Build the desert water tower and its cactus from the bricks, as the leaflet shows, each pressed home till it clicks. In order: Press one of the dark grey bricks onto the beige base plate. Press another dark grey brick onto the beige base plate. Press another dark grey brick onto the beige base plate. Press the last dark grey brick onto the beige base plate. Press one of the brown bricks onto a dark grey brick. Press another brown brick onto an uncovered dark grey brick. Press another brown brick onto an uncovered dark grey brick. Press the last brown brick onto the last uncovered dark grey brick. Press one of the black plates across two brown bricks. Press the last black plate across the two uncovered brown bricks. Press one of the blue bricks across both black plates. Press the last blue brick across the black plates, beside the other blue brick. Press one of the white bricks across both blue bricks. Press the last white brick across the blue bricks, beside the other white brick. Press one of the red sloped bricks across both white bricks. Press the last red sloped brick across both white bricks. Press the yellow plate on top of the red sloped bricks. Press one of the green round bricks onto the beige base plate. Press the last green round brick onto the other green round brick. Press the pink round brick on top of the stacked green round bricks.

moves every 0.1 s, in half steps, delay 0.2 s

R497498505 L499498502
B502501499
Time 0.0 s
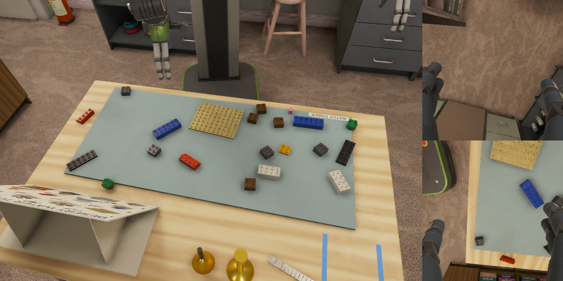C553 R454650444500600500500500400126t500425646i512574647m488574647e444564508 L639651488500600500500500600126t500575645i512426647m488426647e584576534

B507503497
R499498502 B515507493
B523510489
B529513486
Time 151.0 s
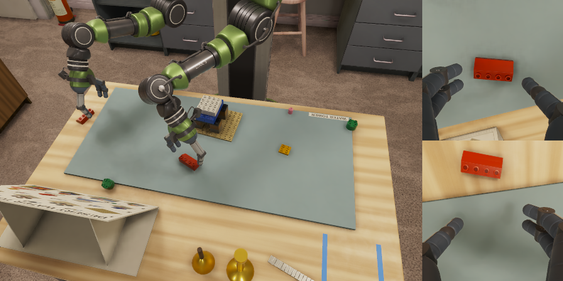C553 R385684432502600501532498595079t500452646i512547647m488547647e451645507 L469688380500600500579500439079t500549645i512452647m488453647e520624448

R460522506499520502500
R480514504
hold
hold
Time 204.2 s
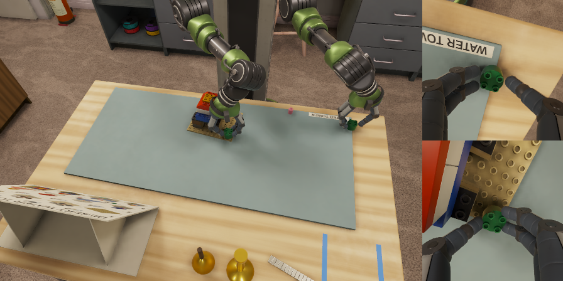C553 R500693403506600502599494514021t500481644i512519646m488518646e474633482 L602696410500600500599500490032t500525646i512476646m488476647e562640495

R494500502 L499490502t500499500i500505500m500505500
R495500504 L499480502t500494498i500504499m500504499
R497506505 L499462502t500481492i500514495m500513495
R499514504 L499448502t500469484i500522490m500522490
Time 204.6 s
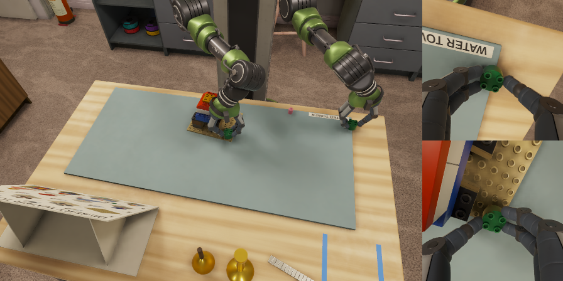C553 R500693403506600502599494515021t500481644i512519646m488518646e474633481 L602695410500600500600500490026t500523646i512480647m488480647e562640495

R499522504 L499450502t500467482i500526489m500525489
R499526502 L500460500i500526488m500526489
R499522502 L500476500t500470484
Rt500531483i500474489m500475489 Li500527488
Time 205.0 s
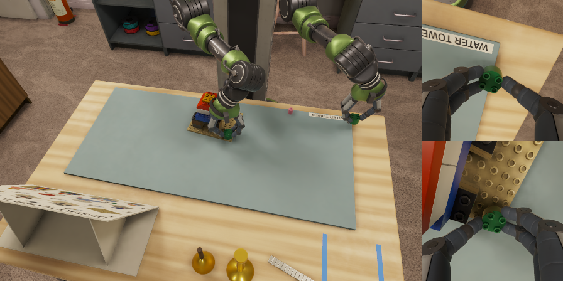C553 R500694403506600501599494514021t500480644i512519646m488518646e474633481 L602688410500600500600499490021t500519644i512480646m488481646e562640495

hold
hold
hold
hold
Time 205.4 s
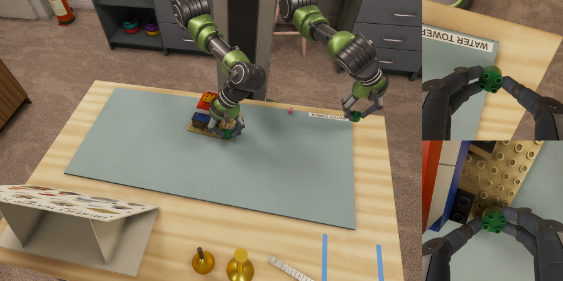C553 R500695403506600501599494514021t500481643i512520646m488518646e474633481 L602686410500600500599500490021t500519644i512480646m488481646e562640494

hold
L499498498
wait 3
R499510502t500524490i500480493m500481493
R499502502t500508497i500493498m500493498 L498500499
R499500502t500499500i500501500m500501500 L483498499500506500500
R499500502t500498500i500502500m500502500 L464496498500516500500
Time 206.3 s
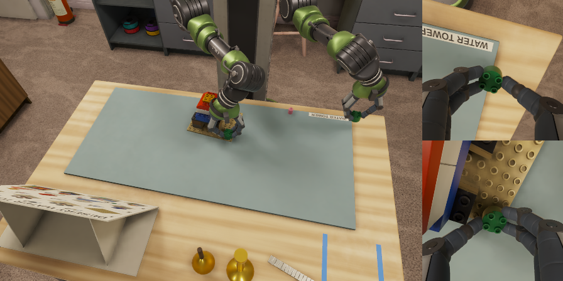C553 R500694403506600501599494514021t500481643i512520646m488519646e474633481 L602686410500600500600500490021t500519644i512480646m488481646e562640494

R499498502t500497500i500503500m500503500 L430490498501530502500
R499494502t500497500i500503500m500503500 L401488496501544502500
R499478502t500493501i500506500m500507500 L379486494501554502500
R497460503 L369488493501558502500
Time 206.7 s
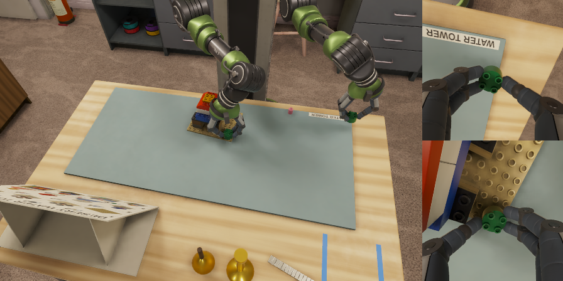C553 R500694403506600502599494514027t500478644i512523646m488521646e474633481 L597685409500600500598500483021t500519644i512480646m488481646e563640496

R492440502 L364488491501560502500
R481426499t500495501i500504500m500505500 L362488491501560504500t500471485i500527487m500526488
R449422497t500489501i500510501m500511501 L360490492501562504500
R415424494499498502500 L360490492501562504500
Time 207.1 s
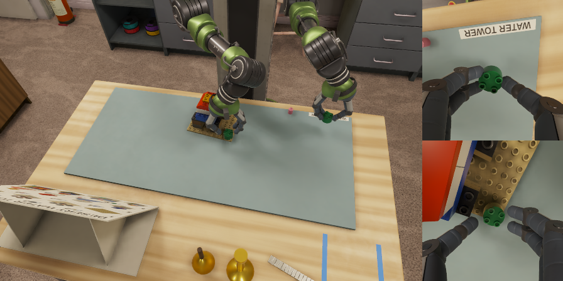C553 R499689403506600502599494514039t500472645i512528646m488527646e474633482 L576683408500600501588500453021t500519644i512480646m488481646e565639501

R385436493i500507500 L360492492501562502500
R371444493499500504500m500503500 L360492492501562502500
R362454491499500504500 L360494492501562502500
R360462492498500507500 L359494490501562504500
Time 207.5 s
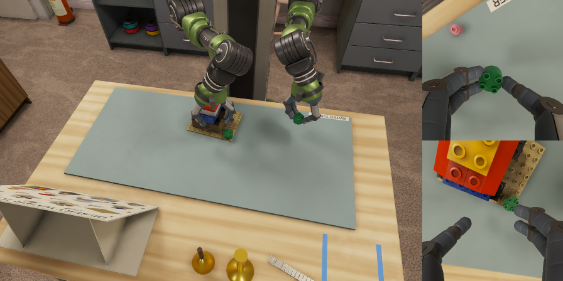C553 R488676402505600501599495515058t500462646i512537647m488537647e470634483 L553682406500600502566502425021t500519644i512480646m488481646e569639499

R359470490 L360498492503560503500
R362476491498500507500 L360500492503560503500
R372484492 L362504491502560501500
R389492493499500504500 L368506492501558502500
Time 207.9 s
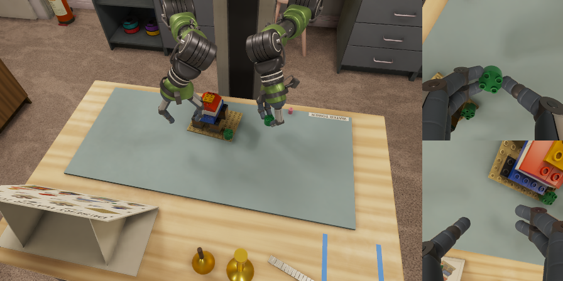C553 R465670401503600501599497515060t500461646i512538647m488538647e463636485 L530681405500600503536503407021t500519644i512480646m488481646e568640492

R419498495 L385512493501552502500
R445502498 L408518494501542502500
R471502500499500502500 L441524497501526502500
L470524498
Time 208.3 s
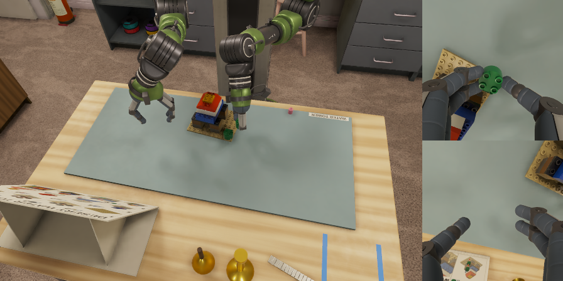C553 R444668399501600500599499515060t500461646i512538647m488538647e458636485 L506683403502600504500504400021t500519644i512480646m488481646e561640482

L490518501
hold
hold
hold
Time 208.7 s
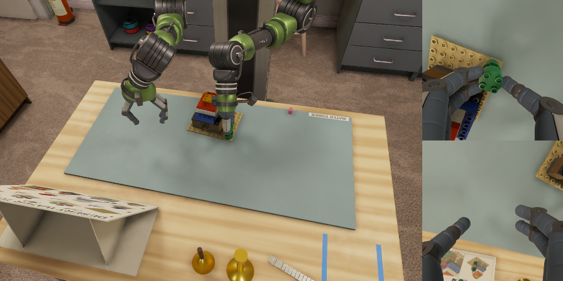C553 R441668399500600500599500515060t500461646i512538647m488538647e458636485 L500686403502600504492504400021t500519644i512480646m488481646e559640481

hold
Lt500471486i500527487m500527487
hold
R502500501 L501498504
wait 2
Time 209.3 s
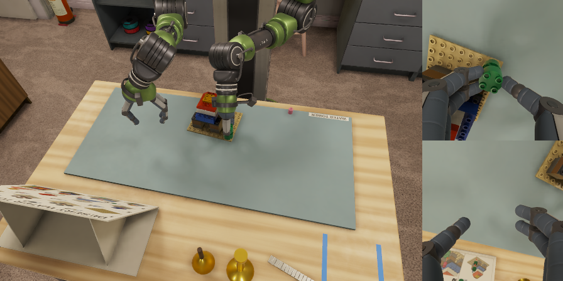C553 R442668399500600500599500515060t500461646i512538647m488538647e458636485 L500687403501600504492504400021t500519644i512481646m488481646e559640481

hold
L501504502498500499500
L501508504495500497500
L501512504
L501512504
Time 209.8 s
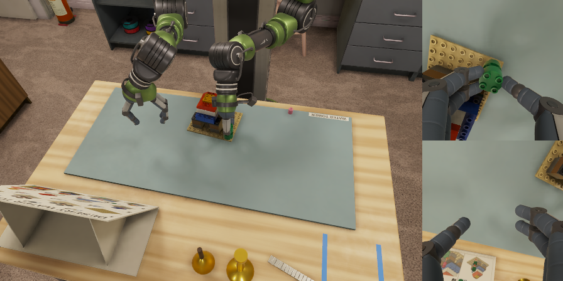C553 R442669399500600500599500515060t500461646i512538647m488538647e458636485 L500687403501600504492504400021t500519644i512481646m488481646e560640481

L501508504
L501504504
L499502504
L497500503
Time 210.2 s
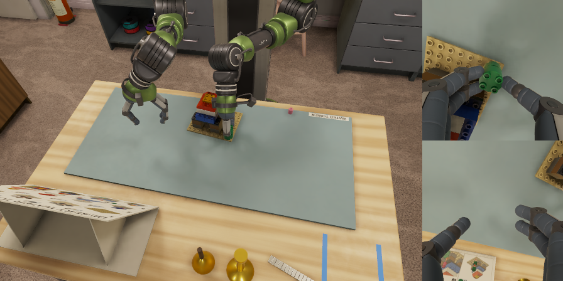C553 R442669399500600500599500515060t500461646i512538647m488538647e458636485 L500689403502600502492502400021t500519644i512481646m488481646e560640482

L496500501
R501498502 L497500497
L501500498
L503502497
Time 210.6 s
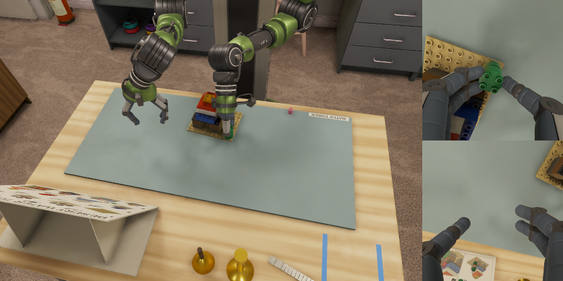C553 R442669399500600500599500515060t500461646i512538647m488538647e458636485 L500689403502600502492502400021t500519644i512481646m488481646e560640482

L504508501
L503514503
L501522504
L501526502
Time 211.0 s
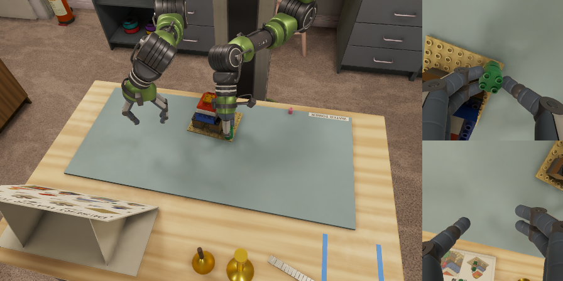C553 R442668399500600500599500515060t500461646i512538647m488538647e458636485 L500689403502600502492502400021t500519644i512481646m488481646e560640482

L501524502
Lt500469483i500525490m500524490
hold
hold
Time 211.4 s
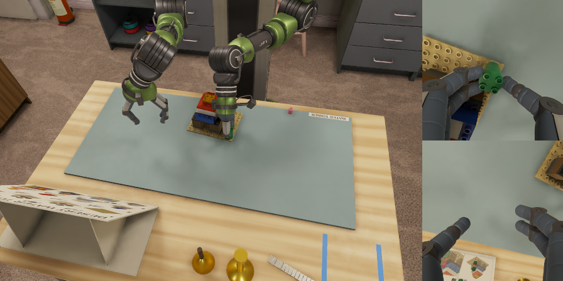C553 R442668399500600500599500515060t500461646i512538647m488538647e458636485 L500690403502600502492502400021t500519644i512481645m488481645e560640482

hold
hold
L502510506t500484494i500514496m500514496
L502502506t500501500i500501500m500501500
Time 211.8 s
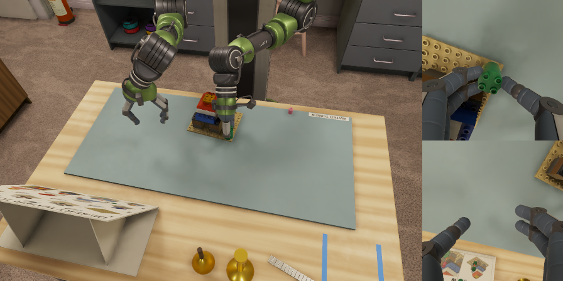C553 R442668399500600500599500515060t500461646i512538647m488538647e458636485 L500690403502600502492502400021t500518643i512480645m488480645e560640481

L501500504t500501500i500499500m500499500
L501500504t500502500i500497500m500497500
L501498504t500502500i500497500m500496500
L501492504t500505500i500495500m500495500
L501478504t500507501m500495500
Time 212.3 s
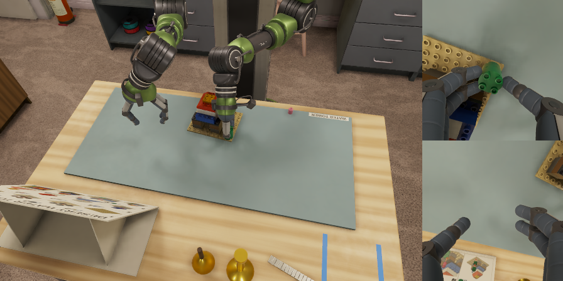C553 R442669399500600500599500515060t500461646i512538647m488538647e458636485 L500690403502600502492502400026t500521644i512477646m488478646e560640482

L503464503t500507502i500496501m500496501
L510452505
L524450512t500498501i500503501m500503501
L556458527498498501500t500495500i500505500
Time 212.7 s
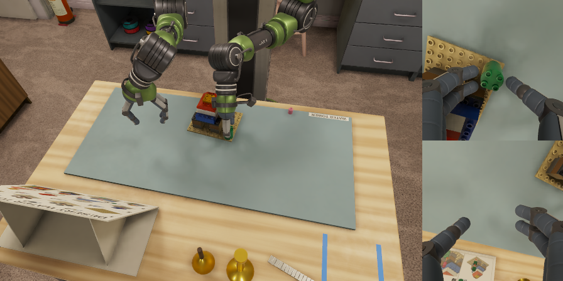C553 R442668399500600500599500515060t500461646i512538647m488538647e458636485 L501686403502600502492502400039t500528645i512472646m488473646e560640482

L590472542498496501500m500505500
L616488553499494502500t500498500i500501500m500501500
L626500558t500495499i500504499m500504499
L629508562498494501500t500498500i500501500m500501500
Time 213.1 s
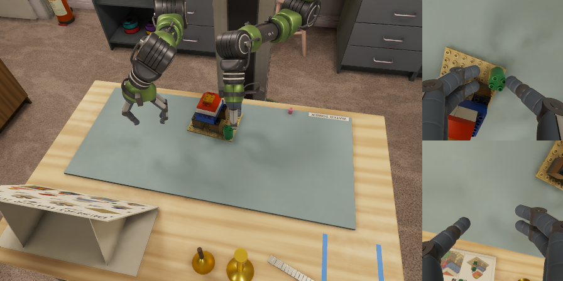C553 R442669399500600500599500515060t500461646i512538647m488538647e458636485 L508680407502600501493502400032t500525645i512476647m488476647e565640487

L629514562t500495499i500504499m500504499
L629518560498494501500t500499500i500501500m500501500
L624522559t500501500
L612524554498494501500
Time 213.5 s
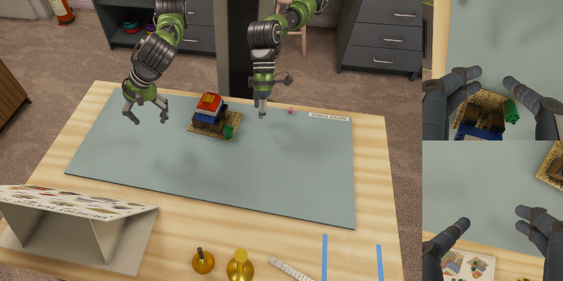C553 R442668399500600500599500515060t500461646i512538647m488538647e458636485 L532682417501600501496501400026t500521645i512478646m488479646e578636510

L595522547
L569518534
L547514524
hold
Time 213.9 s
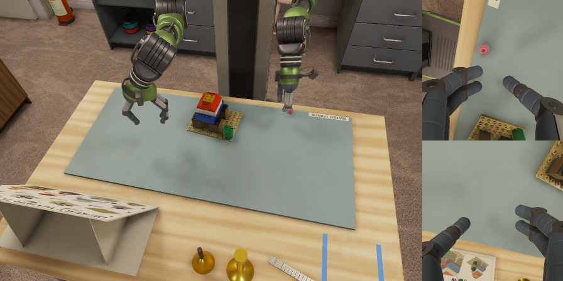C553 R442668399500600500599500515060t500461646i512538647m488538647e458636485 L549685425500600500498500400027t500522645i512479646m488479646e577631524

L511504507
hold
hold
L501500502
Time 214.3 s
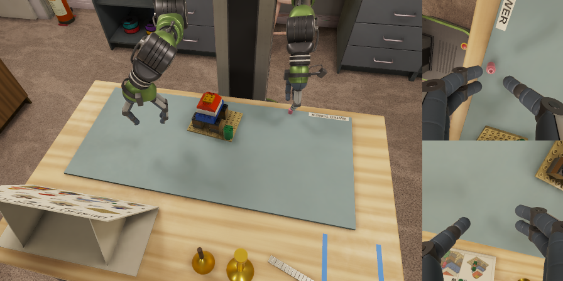C553 R442669399500600500599500515060t500461646i512538647m488538647e458636485 L555687427500600500499500400027t500523645i512479646m488479646e574629529

hold
L500506500500498500500
L500514500
L500528500500498500500
L500540500500498500500
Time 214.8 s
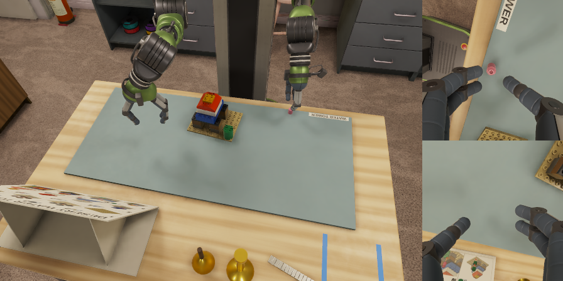C553 R442668399500600500599500515060t500461646i512538647m488538647e458636485 L555687428500600500499500400027t500523645i512479646m488479646e574629529

L501544502
L501536502
L501524502
hold
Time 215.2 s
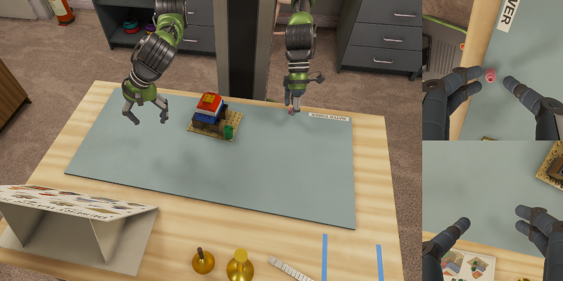C553 R442668399500600500599500515060t500461646i512538647m488538647e458636485 L555694427500600500500500400027t500523645i512479646m488479646e574630529

hold
hold
Lt500497500i500503500m500503500
Lt500496500i500504500m500504500
hold
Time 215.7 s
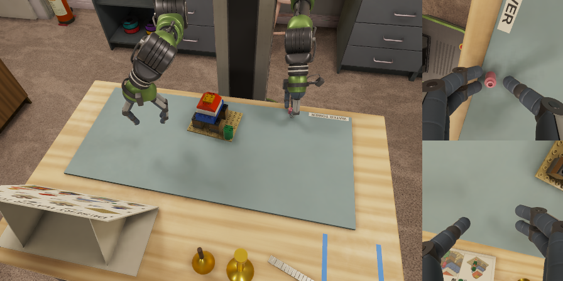C553 R442668399500600500599500515060t500461646i512538647m488538647e458636485 L555696427500600500500500400027t500523645i512479646m488479646e574630528

Lt500496500i500504500m500504500
Lt500496500i500504500m500504500
Lt500496500i500504500m500504500
Lt500496500i500504500m500504500
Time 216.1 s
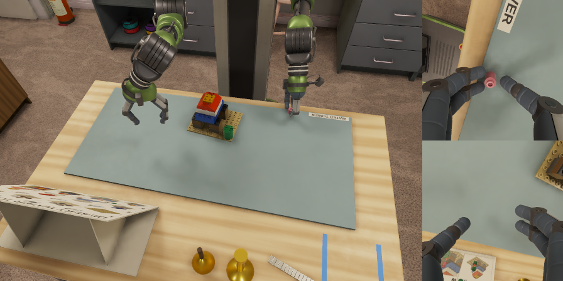C553 R442669399500600500599500515060t500461646i512538647m488538647e458636485 L555696427500600500500500400018t500518645i512483646m488483646e574630528

Lt500496500i500504500m500504500
Lt500496500i500504500m500504500
Lt500496500i500504500m500504500
Lt500501500i500504500m500499500
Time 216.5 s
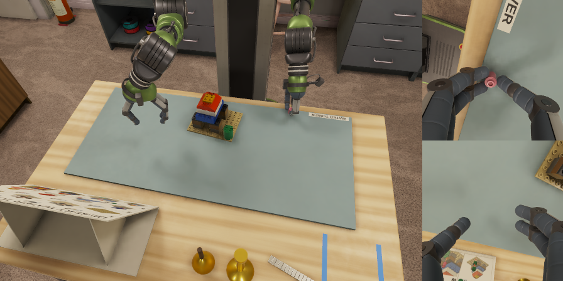C553 R442668399500600500599500515060t500461646i512538647m488538647e458636485 L555696427500600500500500400009t500514645i512487646m488487646e574630528

Lt500498499i500501499m500502499
Lt500495497i500503498m500504498
Lt500493497m500505498
Lt500495498i500502499m500504499
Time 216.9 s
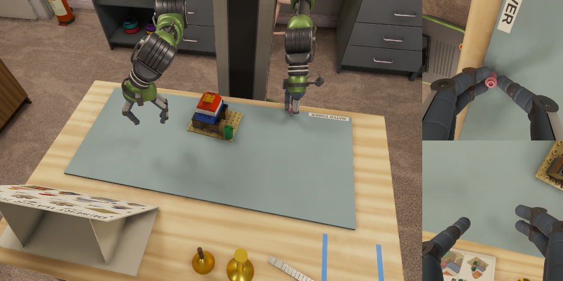C553 R442668399500600500599500515060t500461646i512538647m488538647e458636485 L555696427500600500500500400008t500513645i512489646m488488646e574630528

L499492502
L499484502
L499472502
L498462501
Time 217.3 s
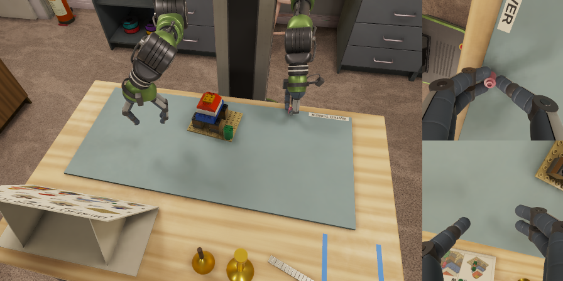C553 R442669399500600500599500515060t500461646i512538647m488538647e458636485 L555696427500600500500500400006t500512644i512489646m488488646e574630529

L493452498i500503499m500505498
L483446493500502500500
L454448480500504500500
L426454468500506500500
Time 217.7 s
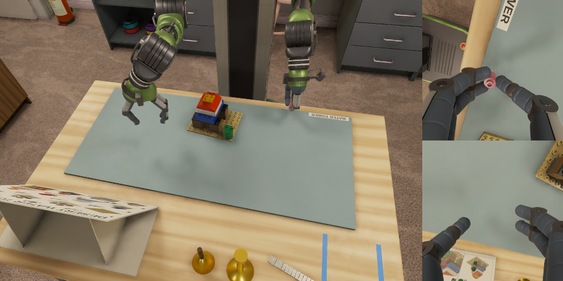C553 R442668399500600500599500515060t500461646i512538647m488538647e458636485 L554689427500600500500500400006t500512644i512489646m488488646e575630529

L401462456500510500500
L389468450500510500500
L382474448501512502500t500495499m500505498
L380478448501510502500
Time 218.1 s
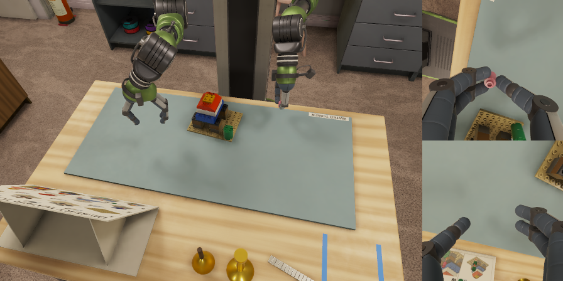C553 R442669399500600500599500515060t500461646i512538647m488538647e458636485 L542682421501600500496500400006t500512644i512489646m488488646e579633519

L378484449501512502500
L378488449500510500500t500495498i500504499m500506498
L380492448500512500500
L385498449500510500500
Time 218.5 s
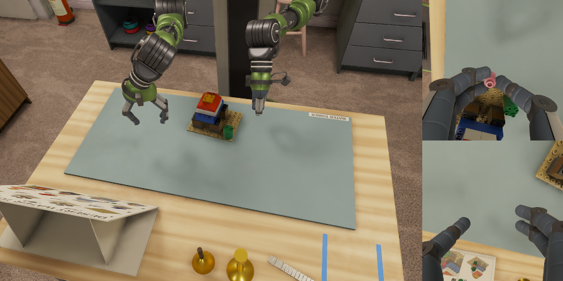C553 R442669399500600500599500515060t500461646i512538647m488538647e458636485 L522679412500600500490500401006t500512645i512489646m488488646e575639501

L399506455499510502500
L416514465499508502500
L445518477
L469520488
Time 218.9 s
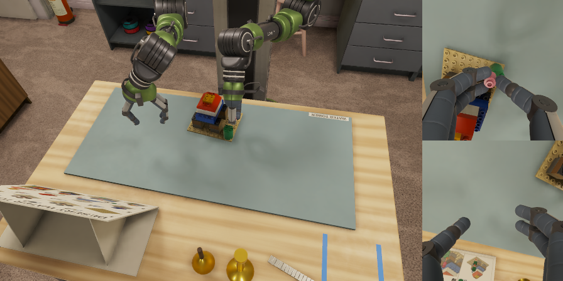C553 R442669399500600500599500515060t500461646i512538647m488538647e458636485 L502679403500600500483500401005t500511645i512490646m488488646e562640483

hold
L498508501
L501502502500500500500
hold
